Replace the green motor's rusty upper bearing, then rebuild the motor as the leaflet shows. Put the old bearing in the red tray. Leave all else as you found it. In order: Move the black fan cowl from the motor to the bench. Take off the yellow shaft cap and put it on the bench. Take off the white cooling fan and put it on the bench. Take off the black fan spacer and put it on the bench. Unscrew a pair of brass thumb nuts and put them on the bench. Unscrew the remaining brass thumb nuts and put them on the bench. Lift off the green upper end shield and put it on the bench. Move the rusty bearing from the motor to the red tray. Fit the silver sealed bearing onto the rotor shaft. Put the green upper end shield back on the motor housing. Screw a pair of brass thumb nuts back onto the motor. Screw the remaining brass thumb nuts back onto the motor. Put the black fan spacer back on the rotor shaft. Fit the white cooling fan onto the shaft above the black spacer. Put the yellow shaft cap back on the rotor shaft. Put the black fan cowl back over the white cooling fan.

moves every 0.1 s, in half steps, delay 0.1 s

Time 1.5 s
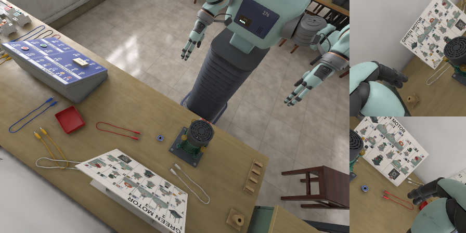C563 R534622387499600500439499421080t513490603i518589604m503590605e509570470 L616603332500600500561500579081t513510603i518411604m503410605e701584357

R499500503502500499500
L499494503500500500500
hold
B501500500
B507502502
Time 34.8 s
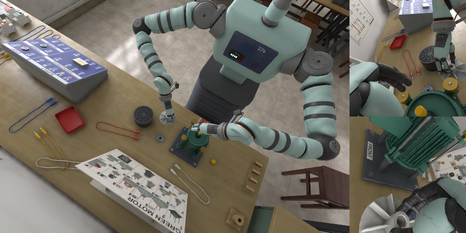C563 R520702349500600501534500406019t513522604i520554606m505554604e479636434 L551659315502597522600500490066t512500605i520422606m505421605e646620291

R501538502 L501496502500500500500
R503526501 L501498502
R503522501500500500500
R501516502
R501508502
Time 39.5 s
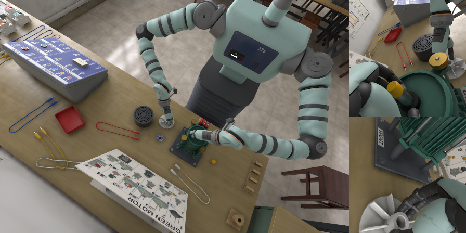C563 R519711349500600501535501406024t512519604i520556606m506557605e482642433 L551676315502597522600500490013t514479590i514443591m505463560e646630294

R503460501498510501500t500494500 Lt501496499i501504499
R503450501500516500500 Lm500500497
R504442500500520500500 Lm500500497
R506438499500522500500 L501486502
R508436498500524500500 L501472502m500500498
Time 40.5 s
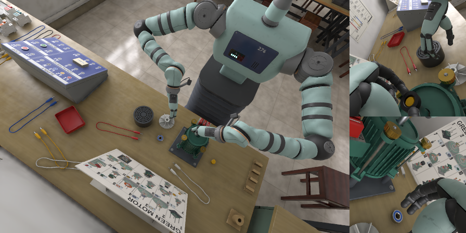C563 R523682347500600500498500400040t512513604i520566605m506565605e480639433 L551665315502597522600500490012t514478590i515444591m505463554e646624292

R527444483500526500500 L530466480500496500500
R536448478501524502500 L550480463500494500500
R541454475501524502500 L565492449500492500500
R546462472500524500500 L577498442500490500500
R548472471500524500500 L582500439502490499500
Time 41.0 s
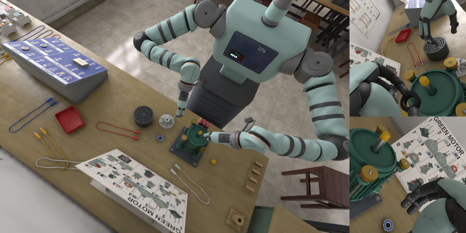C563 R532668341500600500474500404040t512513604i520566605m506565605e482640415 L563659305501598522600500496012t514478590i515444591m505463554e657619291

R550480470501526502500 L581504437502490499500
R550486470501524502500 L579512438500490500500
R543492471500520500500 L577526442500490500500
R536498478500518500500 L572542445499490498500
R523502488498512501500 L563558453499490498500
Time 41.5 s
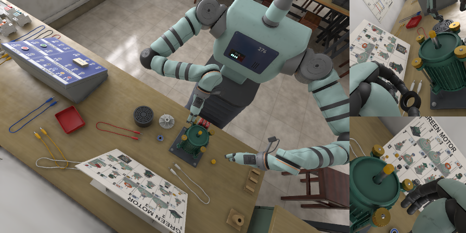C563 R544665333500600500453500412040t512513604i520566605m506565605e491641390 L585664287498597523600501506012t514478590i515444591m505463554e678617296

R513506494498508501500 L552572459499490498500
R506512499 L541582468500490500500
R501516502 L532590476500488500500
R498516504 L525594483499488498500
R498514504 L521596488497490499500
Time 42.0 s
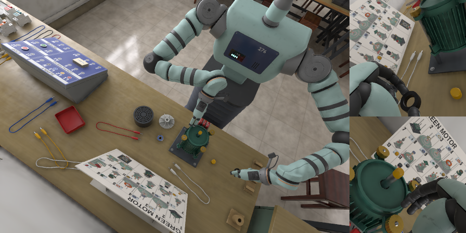C563 R547669331499600500449500414040t512513604i520566605m506565605e495642386 L598687277496597523599500516012t514478590i515444591m505463554e685626302

R499508503 L513592494497490499500
L508586498497490499500
L503572498497492499500
L500558500499494498500
L499542503
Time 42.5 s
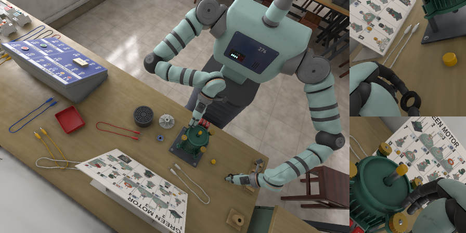C563 R547670331499600500449500414040t512513604i520566605m506565605e496644387 L601711275494597522597500525012t514478590i515444591m505463554e682640306

L499530503498498501500
L499524503498498501500
L499518503
L498508504
hold
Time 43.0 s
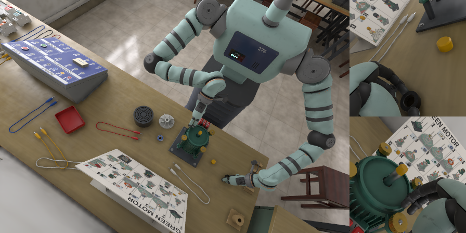C563 R547670331499600500449500414040t512513604i520566605m506565605e496644387 L601720275494597522597500526012t514478590i515444591m505463554e679646308

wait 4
L499496503
hold
hold
Lt500498499i500503499
Lt500499500i500501500
Lt500501500i500499500
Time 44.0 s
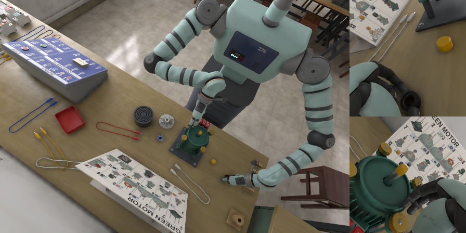C563 R547670331499600500449500414040t512513604i520566605m506565605e496644387 L601720275494597522597500526012t514478590i515444591m505463554e679646309

Lt500502500i500499500
Lt500502500i500498500
Lt500503500i500498500
Lt499506500i499494500m500500501
Li499494500m500500504
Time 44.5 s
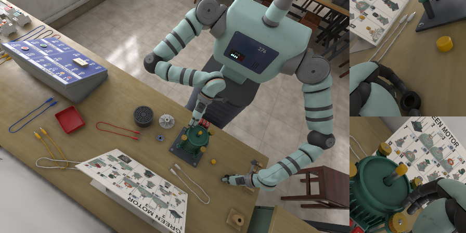C563 R547670331499600500449500414040t512513604i520566605m506565605e496644387 L601720275494597522597500526017t514481590i514441592m505463554e679646309

Lt499504500m500500505
Lm500500505
Lm500500504
L498494501m500500503
L498490501
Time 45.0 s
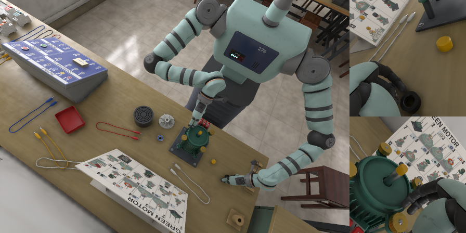C563 R547670331499600500449500414040t512513604i520566605m506565605e496644387 L601720275494597522597500526024t513486590i514436592m505463561e679646309

L499484503
L499478503
L499470503
L499468503
L499470503
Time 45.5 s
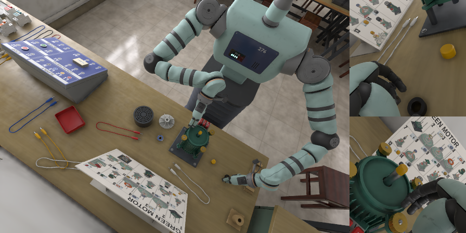C563 R547670331499600500449500414040t512513604i520566605m506565605e496644387 L601714275494597522597500526024t513486590i514435592m505463562e681643308

L499476503
L501486502
hold
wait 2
Lt500501503i500497504m500500504
Lt501507510i501489511m499496519
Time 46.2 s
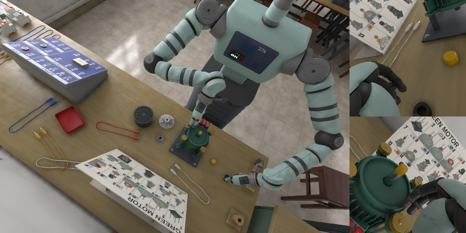C563 R547670331499600500449500414040t512513604i520566605m506565605e496644387 L601711275494597522597500526024t513486590i514435592m505463562e682641307

Lt501516513i503481512m499479535
L499496503t501521509i504481507m500459536
Li505490503m501457524
Lt499508500i504495500m501466508
Lt498504500m501482501
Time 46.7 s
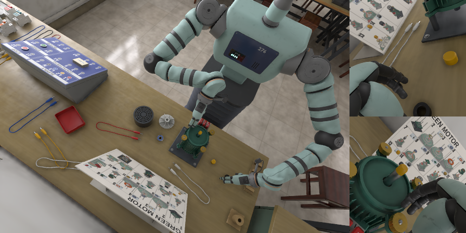C563 R547670331499600500449500414040t512513604i520566605m506565605e496644387 L601711275494597522597500526074t514506604i517412604m505428605e682641307

hold
hold
L499478503497512499500t500492501i500504501m500503499
L498462504497524499500t500486501i500510501m500509499
L497454502497532499500t500485501i500512501m500511500
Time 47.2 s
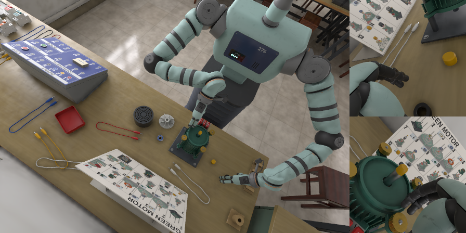C563 R547670331499600500449500414040t512513604i520566605m506565605e496644387 L601709275495598521597500522081t513508604i520412605m505411606e682640306

L495452503497534499500t500488500i500511500m500512500
L494454506497534499500t500489500i500511500m500512500
L494454506497534499500t500494500i500510500m500512500
L491452505496534500500t500496500i500500499m500501500
L490452506496534500500t500490499i500502500m500502500
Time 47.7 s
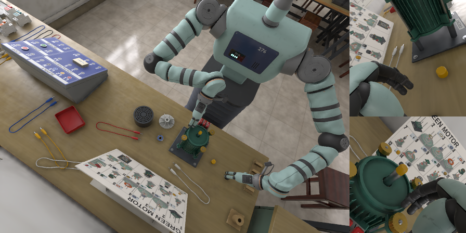C563 R547670331499600500449500414040t512513604i520566605m506565605e496644387 L600697275502598519600500491046t513489605i520431606m505430605e679635302

L487454510497534499500t500501500i500501500
L486456511498534501500t500495499i500506500m500506499
L483456510497534502500t500503500i500502500m500502500
L481458511497532502500t500497500i500501500m500501500
L481460514498532501500t500503500m500500501
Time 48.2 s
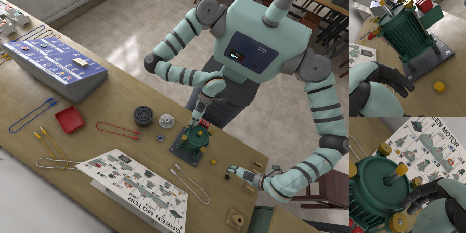C563 R547670331499600500449500414040t512513604i520566605m506565605e496644387 L596685277506599514591500459038t513484604i520434605m505434605e674630298

L477460516498534501500m500501500
L474462516497534502500t500503500
L473464517497534502500
L471466518498534501500
L469470519498534501500
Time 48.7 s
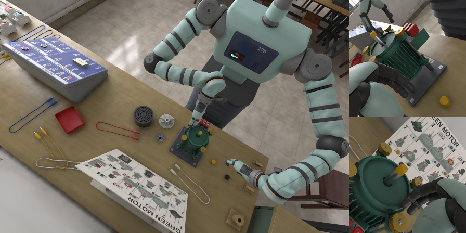C563 R547670331499600500449500414040t512513604i520566605m506565605e496644387 L590675280507599508573500432040t513487604i520434605m505434605e664627294

L467474520497534502500
L466474521498532504500
L466476521499532503500
L465480523498534504500
L462482523498534504500
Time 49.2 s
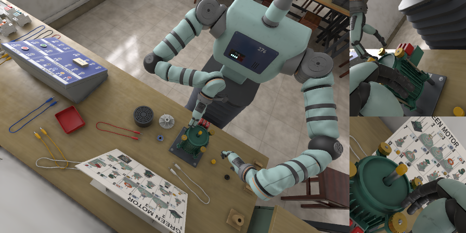C563 R547670331499600500449500414040t512513604i520566605m506565605e496644387 L581669285507600504547500412041t513487604i520434605m505434605e651623292

L464484522499534503500
L462488523499534503500
L462490523498532504500
L462492523498532504500
L462492523499534503500
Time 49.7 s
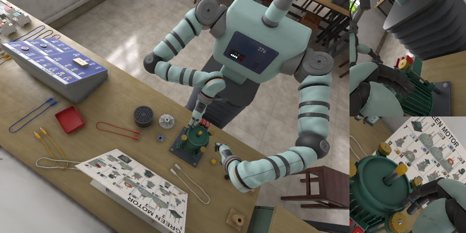C563 R547670331499600500449500414040t512513604i520566605m506565605e496644387 L570666290505600501516500401041t513487604i520434605m505434605e636621292

L462492523499534503500
L462496523499534505500
L462496523500532504500
L466498521499530503500
L479508515499522503500
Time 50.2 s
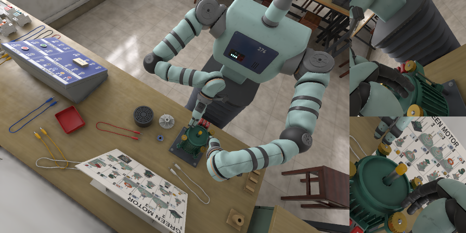C563 R547670331499600500449500414040t512513604i520566605m506565605e496644387 L559665296501600501483501401041t513487604i520434605m505434605e619619297

L491516508499510503500
L498520504
L502520503
L504510502
L503502501
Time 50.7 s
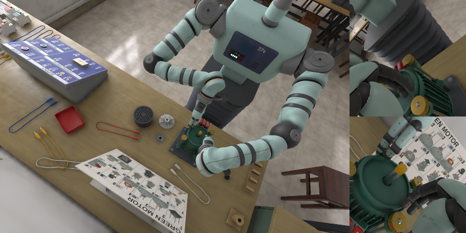C563 R547670331499600500449500414040t512513604i520566605m506565605e496644387 L555670298500600500473500404041t513487604i520434605m505434605e614621300

hold
hold
hold
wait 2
L504496502
hold
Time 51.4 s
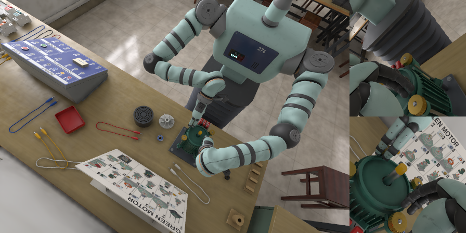C563 R547670331500600500449500414040t512513604i520566605m506565605e496644387 L555670298500600500473500404041t513487604i520434605m505434605e614622300

hold
Rt500504500i500497500m500498500 L503498501500502500500t500497500i500503500m500502500
R502498503500502500500t500509500i500492500m500492500 Lt500492500i500508500m500508500
Rt500512500i500488500m500489500 Lt500488500i500512500m500512500
Rt500502500i500499500m500499500 Lt500499500i500501500m500501500
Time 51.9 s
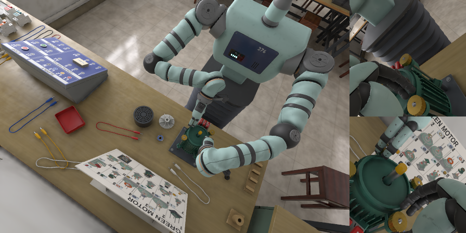C563 R547671331500600500448500415030t512518605i520561605m506561605e496644387 L556670298500600500472500404031t513482604i520439605m505439605e614622300

R503496501t501508498i500497499m500497499 Lt501493499i500503499m500503499
Rt501514496i499495498m500495498 Lt500498500i500504500m500504500
Rt502519494i499490498m499491497 Lt500497500i500505500m500504500
R501496502500492500500 L502498503500494500500t500501500i500502500
R500498500502456499500 L501498502500456500500t501493498m500502499
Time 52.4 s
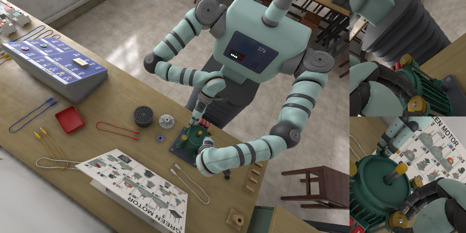C563 R547670331500600500449500414017t512524604i520555605m505555604e496644387 L556670298500600500473500404021t513478604i520445606m505444605e614622300

R500498500502418499500i499492498 L503498501500416500500t501485496i499504498m500504498
R502498499499398498500t502516495 L503498501500398500500t502481494i499507498m499507497
R503498501497392499500i499491498 L503498501500394500500t503483495i499507498
R501498502497390499500m501495499 L504498502501392502500t504482495i499508498m500508498e597520483
R501498502499390498500e476468519 L504498502499390503500t504483495
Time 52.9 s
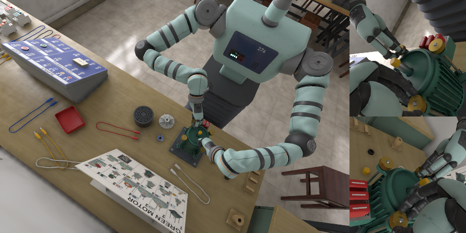C563 R547671331499600501530501404017t512525604i520556605m504554604e485639399 L555670298502600499553499415018t511475604i520445605m505446604e632628295

R501498502501392497500 L504498502499390503500m500507497
R501498502501392497500 L504498502502392503500i498509498
R503498501499392498500e516492453 L502500503502392503500e539502500
R502498503499392498500 L502500503501392502500
R502500503502392499500 L500498504499392503500
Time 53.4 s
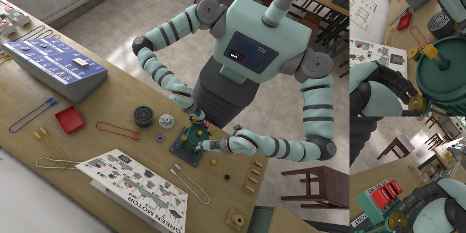C563 R547670331499600499597500477016t511526603i521555605m505555604e483632396 L556670298501600500600499504017t512475604i520444606m505446604e651627293

R502500503503396501500 L500498504498396501500
R502500503502432499500t504510498i498494498m500496499 L499498503499432503500
R499502503500474500500t503504499i499498499m500499499 L498498504498476501500
hold
R498504504
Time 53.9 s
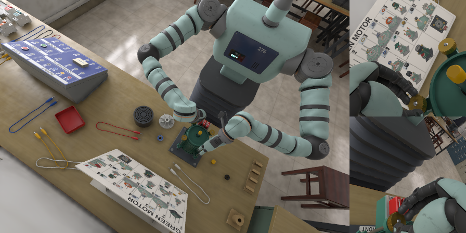C563 R547670331501600499592500538012t512529603i520554605m505553604e490628382 L556670298500600500580500560017t512474604i520444606m505446604e647630294

Rt501503499m500499500 Lt503487496i499508497m500505498
Rt501501501i500499500m500500501 L498500501500498500500t501495499i500503499m500502499
R498504504501504502500t501496501i500501500m500503501 L499500503500502500500t500501500i500499500m500499500
R498504504501542502500t501492502i500503501m500505502 L499500503500540500500t500501500i500498500
R498504504503586501500t501490502i500503501 L499500503500584500500t500501500i499498500m500498500
R498504504500604500500t501489502i500503500 L499498503500604500500t500501500i500498500m500498500e525484494
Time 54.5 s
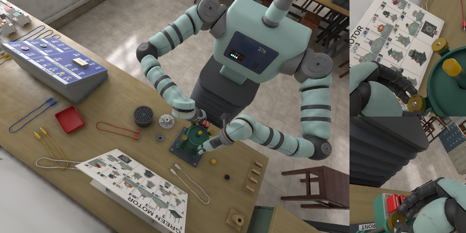C563 R547670331499600500599501517015t512529603i520557605m505557605e489629384 L556671298501600501591499542021t512477604i520442606m505444605e649629293

R498504504500608500500t502488502i500501500m500501500e471518571 L498494501500608500500
R496504505499610498500t502487503 L498494501501610502500
R496504505499610498500t502487503 L498496501501610502500
R500502504499608498500e499522526 L498496501501608502500
R502498503497610499500t500502500 L499496503503608501500m500501500
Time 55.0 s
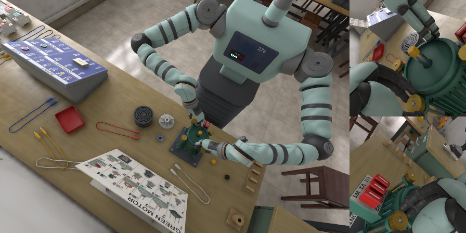C563 R547671331499600501565501424030t513516606i520558606m505558605e481631400 L556671298501600499582499443023t512478604i520442605m505442605e647626292

R502498503497610499500t499505499 L500496504502610499500
R504496502498610501500 L502496503500610500500
R503496501498612501500 L501496502500608500500
R502496499498606501500 L501496502499604498500
R502496499497568502500 L499496503497568499500
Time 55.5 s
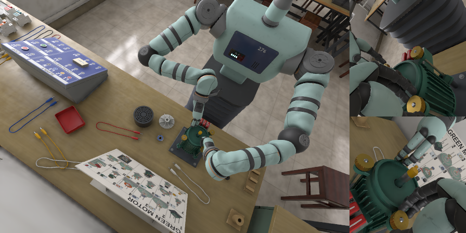C563 R547671331501600501467502406025t512520605i520557605m505558605e489640393 L556671298499600501493501400024t512478604i520441606m505443605e622623297

L499496503497524499500
R503496501499506503500i501501500
hold
Ri500501500
hold
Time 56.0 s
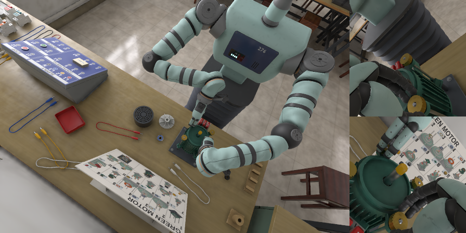C563 R547671331500600500449500414026t512520605i520558605m505558605e495641386 L555670298500600500473500404024t512478604i520441606m505443605e614620300

hold
hold
R504496502
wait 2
Rt500503500i500497500m500498500 L504498502500502500500t501498500i500503500m501501501
Rt500506500i500495500m500495500 Lt501496501i500506500m501504501
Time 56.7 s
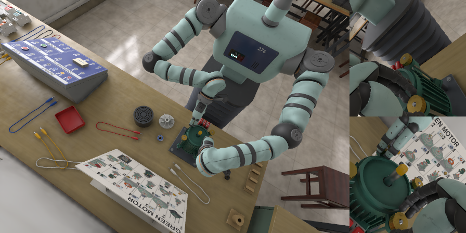C563 R547670331500600500449500414026t512520605i520559605m505558605e495641386 L556670298500600500473500404024t512478604i520441606m505443605e614620300

Rt500503500i500497500m500497500 Lt501498500i500502500m501500500
R501498502500494500500t501505498i500499499m500498499 L501498502500494500500t501491497i499503498m500503498
R501498502502456499500t501512496i499496498m500496498 L501498502500454500500t502483495i499506498m499506497
R501498502502414499500t502518494i499492498m499493497 L502496503500412500500t502482494i499507498m499508497
R501496502497394499500i499492498 L504496502500396500500t502482494i499508498
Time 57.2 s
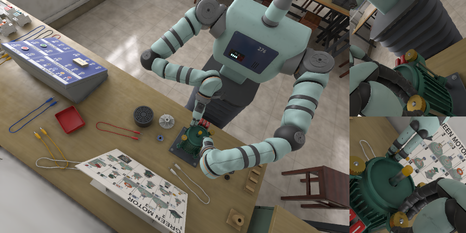C563 R547671331500600502470502405018t513524604i520555605m505555605e492641389 L555671298500600500497500400018t512476604i520445605m505445604e617621298

R501496502497390499500t500517495i499492498m500493498 L504496502500392500500i499509497m500508497
R501496502499390498500 L502496503501390502500
R501496502499390498500e479468515 L501498502501390502500
R500496500499392498500m500492497 L503498501499392503500
R500496500501392497500 L503496501499392503500
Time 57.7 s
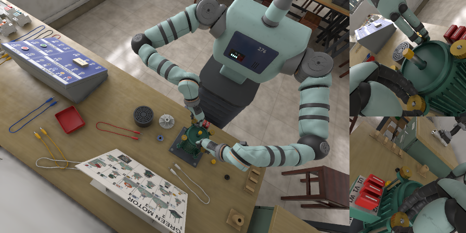C563 R547671331499600501568501427017t512525604i520554605m505555605e482632401 L556671298502600499584498446017t511475604i521446605m505446604e643626293

R500496500501392497500 L501498502501392502500
R502496499501392497500 L502498503501392502500e510504501
R503496501502392499500 L502496503499392503500
R503496501500400500500 L501496502499398503500
R503496501500438500500 L500496500499438503500
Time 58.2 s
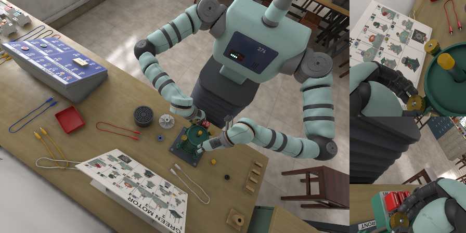C563 R547671331500600500598500520017t513525604i520555605m505555605e487628387 L556671298501600501589499545017t511475604i521446605m505446604e650626292

R503496501500478500500 L498496501498480501500
L501496502t504481494i498507498m500507498
hold
Rt500513496i499494498m500495498 Lt503486496i499505499m500505498
Rt500504499i500498499m500498499 L501496502499500498500t501495499i500502499m500502499
